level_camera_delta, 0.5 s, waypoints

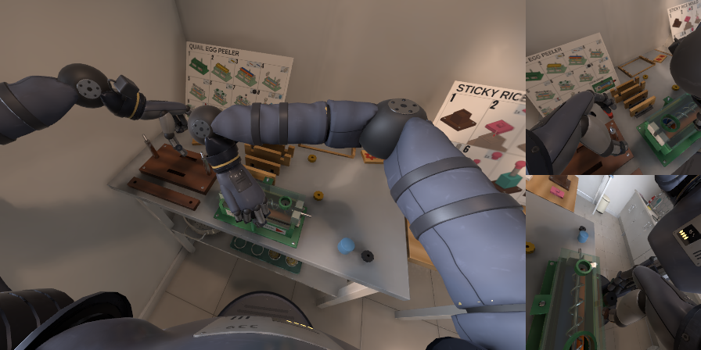R -25 426 219, -1 100 -2, 62 -1 -78, 33, tips 15 22 125, 24 70 126, 6 71 125, -10 40 66, -21 39 60. L -179 351 381, 37 91 -21, -51 0 -86, 64, tips 15 -7 124, 24 -86 125, 7 -86 126, -10 -40 66, -22 -39 59. Base. Head 6 52. Camera 543, 0 79 61, 100 0 0

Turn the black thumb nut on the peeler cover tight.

R500500501502412499488t500506500i500494500m500495500r500500500l500500500 L501500500500500500501t499500500i500500500m500500500r500499499l500500500 B500500500
